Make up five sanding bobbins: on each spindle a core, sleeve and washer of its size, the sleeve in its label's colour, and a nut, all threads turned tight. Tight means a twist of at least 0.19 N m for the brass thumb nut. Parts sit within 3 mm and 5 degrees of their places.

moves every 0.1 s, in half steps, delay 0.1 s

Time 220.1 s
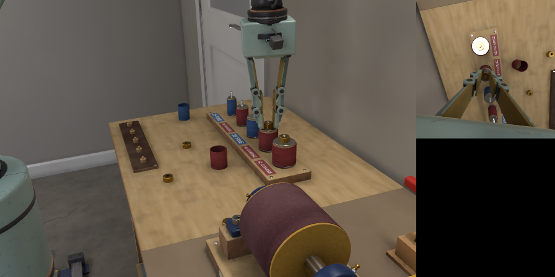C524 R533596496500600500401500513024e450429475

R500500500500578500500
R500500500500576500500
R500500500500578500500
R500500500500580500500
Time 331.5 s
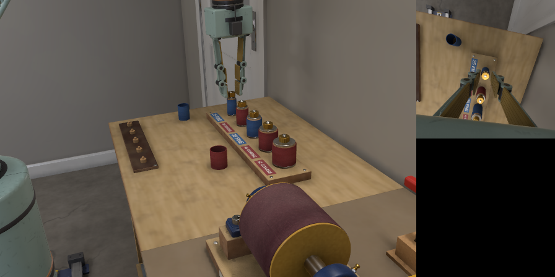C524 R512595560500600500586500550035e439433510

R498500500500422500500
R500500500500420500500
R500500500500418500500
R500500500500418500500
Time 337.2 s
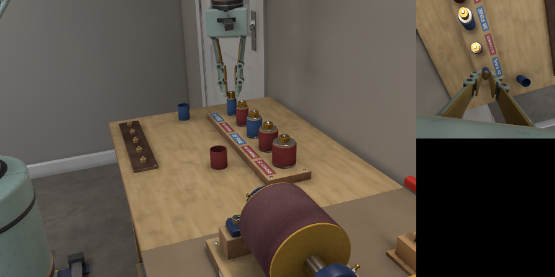C524 R511595560500600500404500529024e439433510

R500500500500580500500
R500500500500582500500
R500500500500582500500
R500500500500582500500
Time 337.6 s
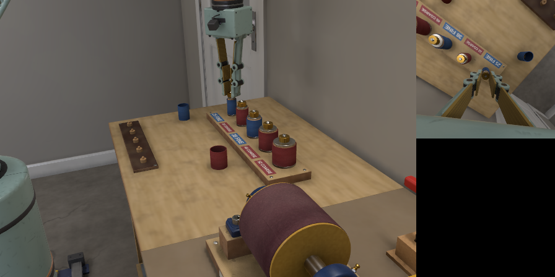C524 R511595560500600500440500580024e439433510

R500500500500582500500
R500500500500582500500
R500500500500580500500
R500500500500580500500
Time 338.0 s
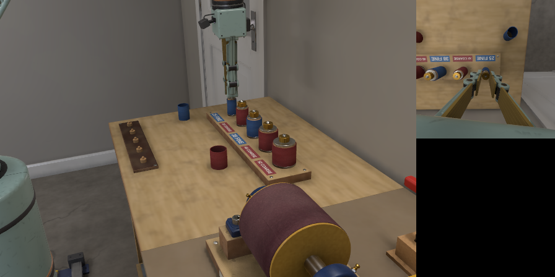C524 R511595560500600500499500600024e439433510

R500500500500582500500
R500500500500582500500
R500500500500582500500
R500500500500582500500
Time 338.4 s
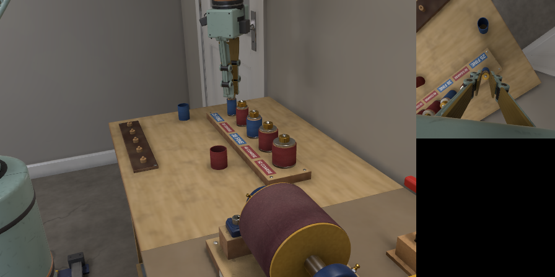C524 R511595560500600500558500582024e439433510

R500500500500580500500
R500500500500580500500
R500500500500578500500
R500500500500578500500
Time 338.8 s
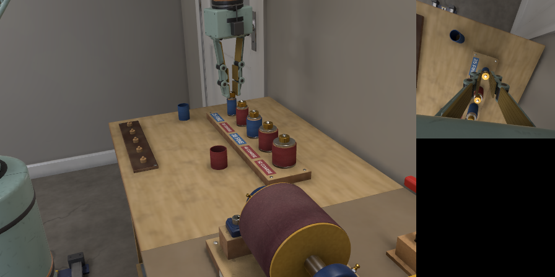C524 R511595560500600500595500533024e439433509

R500500500500578500500
R500500500500576500500
R500500500500576500500
R500500500500568500500
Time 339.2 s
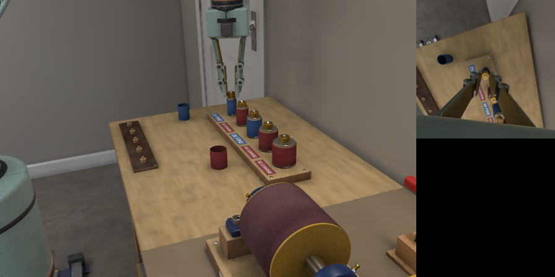C524 R511595560500600500597500474024e439433510

R500500500500558500500
R500500500500546500500
R500500500500538500500
R500500500500524500500
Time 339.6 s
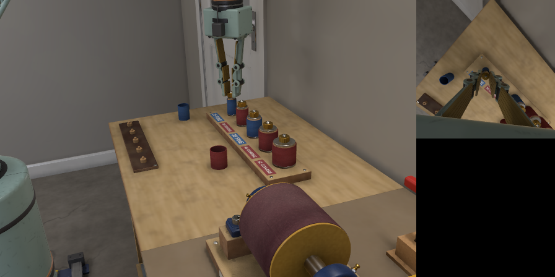C524 R511595560500600500578500437024e439433510

hold
hold
R500500500500500500511
hold
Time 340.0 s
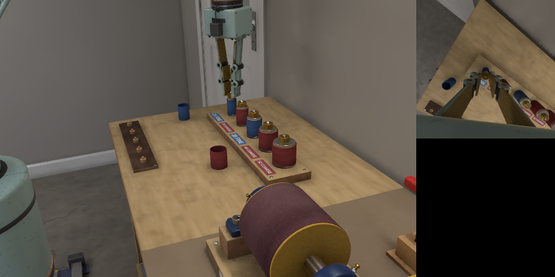C524 R511595560500600500573500432024e439433510

hold
hold
hold
R500500500500484500500
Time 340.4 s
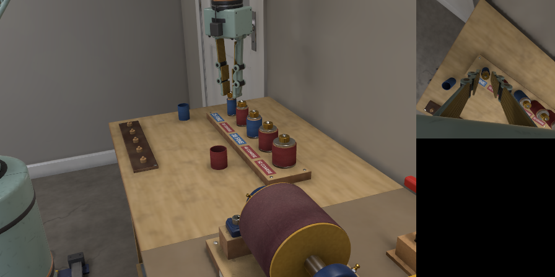C524 R511595560500600500573500432035e439433510

R500500500500466500500
R500500500500446500500
R500500500500430500500
R500500500500424500500
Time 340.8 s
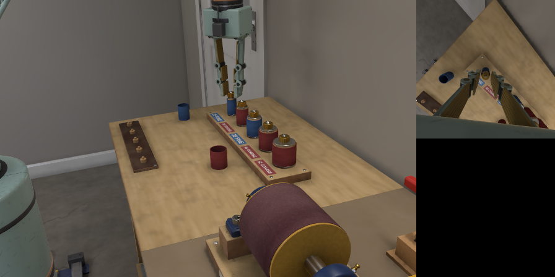C524 R511595560500600500591500458035e439433510

R500500500500422500500
R500500500500422500500
R500500500500424500500
R500500500500424500500
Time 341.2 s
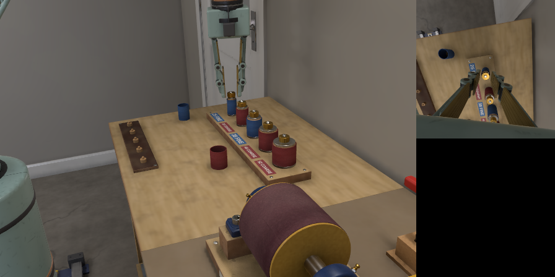C524 R511595560500600500599500516035e439433509

R500500500500422500500
R500500500500422500500
R500500500500420500500
R500500500498418500500
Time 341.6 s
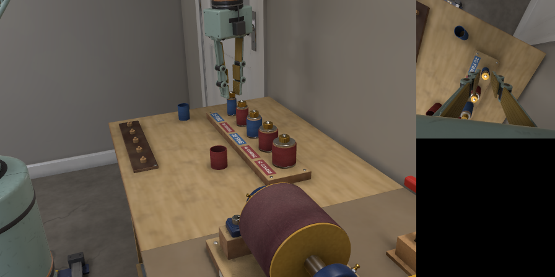C524 R511595560500600500572500569035e439433509

R500500500498418500500
R500500500500420500500
R500500500500420500500
R500500500500418500500
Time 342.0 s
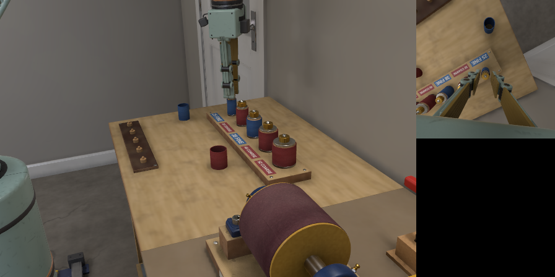C524 R511595560500600500517500598035e439433510

R500500500500418500500
R500500500500420500500
R500500500500420500500
R500500500500418500500
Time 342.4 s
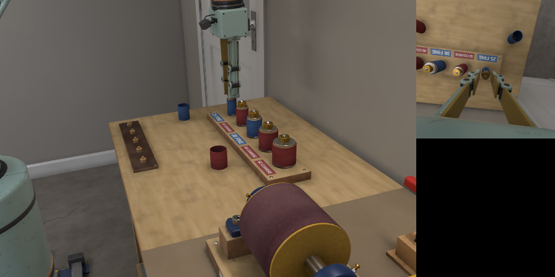C524 R511595560500600500456500590035e439433510

R500500500500418500500
R500500500500418500500
R500500500498420500500
R500500500498420500500
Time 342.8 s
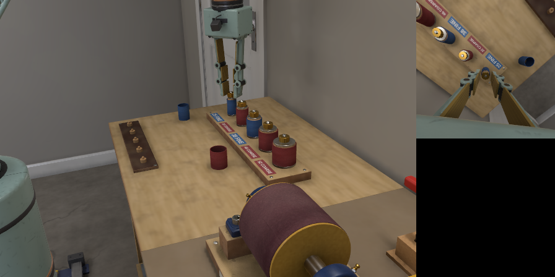C524 R511595560500600500411500546035e439433510

R500500500500420500500
R500500498500422500500
R500500500500424500500
R500500502500422500500
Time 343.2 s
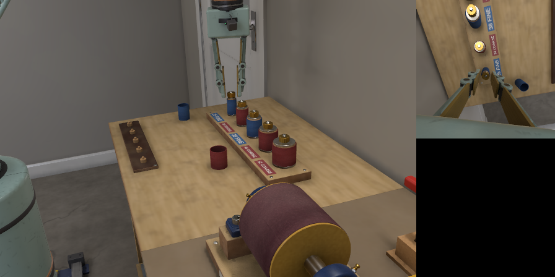C524 R511595560500600500401500487035e439433510

R500500500500422500500
R500500500500422500500
R500500500500424500500
R500500500500424500500
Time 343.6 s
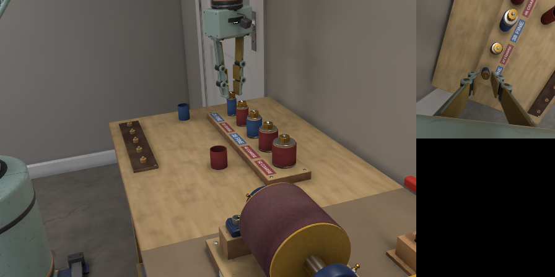C524 R511595560500600500425500433035e439433510

R500500500500422500500
R500500500500422500500
R500500500500422500500
R500500500500424500500
